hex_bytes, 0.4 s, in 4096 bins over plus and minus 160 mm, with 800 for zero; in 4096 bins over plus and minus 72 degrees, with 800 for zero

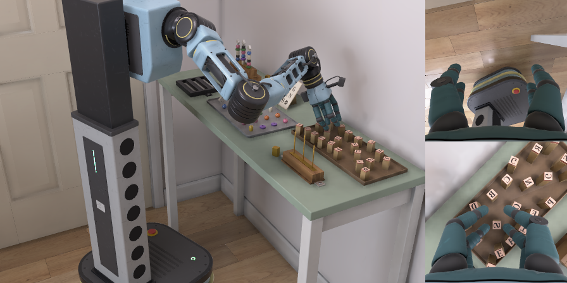R 365 738 1509, 45 88 -15, -32 0 -95, 24, tips 19 -20 131, 19 20 131, -19 20 131, -19 -20 131. L -451 1162 1970, 0 100 0, 96 0 30, 112, tips 19 66 131, 19 -66 131, -19 -66 131, -19 66 131. Base. Camera 1626, -1 47 88, 100 1 0

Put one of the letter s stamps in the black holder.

7A48078B9800800800CA6800800800800800800800800800800800800800800800800800800000800800800800800800800800800800800800800800800
